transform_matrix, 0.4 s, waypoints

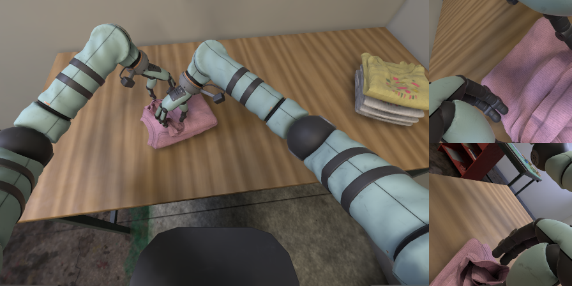R 478 120 68, -7 15 -99, -42 89 16, 35, tips 12 16 105, 18 63 106, 3 64 105. L 582 169 67, -8 14 -99, -48 86 16, 37, tips 12 -15 104, 18 -64 105, 4 -64 105. Base. Head 0 52. Camera 144 1 530, 49 0 -87, 0 -100 0
right matrix: -0.907 -0.416 -0.065 0.478 -0.421 0.895 0.151 0.120 -0.005 0.164 -0.986 0.068; gripper: 0.035; thumb: 0.012 0.016 0.105; index: 0.018 0.063 0.106; middle: 0.003 0.064 0.105
left matrix: -0.876 -0.476 -0.076 0.582 -0.482 0.865 0.141 0.169 -0.002 0.160 -0.987 0.067; gripper: 0.037; thumb: 0.012 -0.015 0.104; index: 0.018 -0.064 0.105; middle: 0.004 -0.064 0.105
base: 0.000 0.000 0.000
head: 0.000 0.906

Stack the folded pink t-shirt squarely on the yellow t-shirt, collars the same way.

right matrix: -0.911 -0.387 -0.142 0.486 -0.412 0.852 0.324 0.115 -0.004 0.354 -0.935 0.067; gripper: 0.041; thumb: 0.012 0.013 0.105; index: 0.018 0.066 0.106; middle: 0.003 0.066 0.105
left matrix: -0.880 -0.444 -0.170 0.581 -0.475 0.824 0.309 0.161 0.003 0.352 -0.936 0.067; gripper: 0.043; thumb: 0.012 -0.012 0.104; index: 0.018 -0.067 0.105; middle: 0.004 -0.067 0.105
head: -0.002 0.906
